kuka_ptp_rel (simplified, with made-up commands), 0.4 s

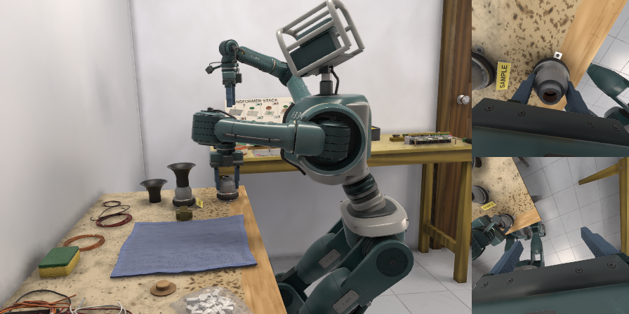R joints 163 60 -132 100 -54 110 -146, 351 -348 319, 0 0 -100, 0 -100 0, 110. L joints 97 -3 -96 92 -84 83 -159, 352 -107 50, 1 0 -100, -96 -27 -1, 56. Torso joints 262. Base. Camera 185 1216 422, 10 -98 -20, -99 -9 -4

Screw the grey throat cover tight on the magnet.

R: PTP_REL {A1 0.08, A2 -0.28, A3 0.12, A4 -0.46, A5 0.19, A6 0.28, A7 -0.14}
L: PTP_REL {A1 1.52, A2 -0.13, A3 -0.92, A4 0.18, A5 1.39, A6 -1.01, A7 8.16}
L: GRIP(66.6)
SET_torso({t1 -2.8})
